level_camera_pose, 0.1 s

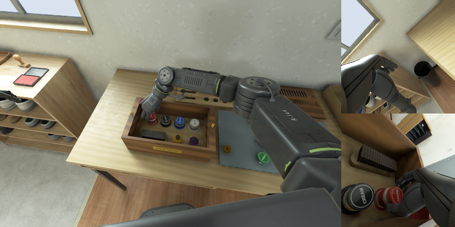R -84 553 385, -13 98 13, -70 0 -71, 33, tips 13 17 104, 20 63 105, 6 62 105, -8 35 47, -19 35 43. L -539 403 297, 0 100 0, -11 0 -99, 81, tips 13 10 103, 18 -89 104, 3 -90 105, -11 -90 102, -24 -88 86. Base. Head -9 54. Camera 1494, 0 81 58, 100 0 0
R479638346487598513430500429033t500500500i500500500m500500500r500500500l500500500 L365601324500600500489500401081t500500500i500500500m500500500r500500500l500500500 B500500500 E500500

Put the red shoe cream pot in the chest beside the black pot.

R479640346487598513430500429018t501518496i499490498m500492498 E501500
